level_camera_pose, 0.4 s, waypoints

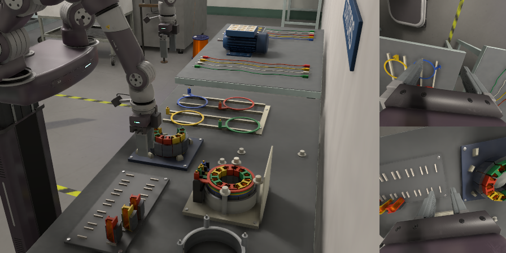R -130 587 1007, 0 100 2, 28 -1 96, 38. L -93 498 1669, 0 100 0, 30 0 95, 94. Base. Camera 687, 0 46 89, 100 1 0
R467647502500600502528499596038 L477624667500600500530500595094 B500500500

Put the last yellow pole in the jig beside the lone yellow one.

R465647478500600500579500561038
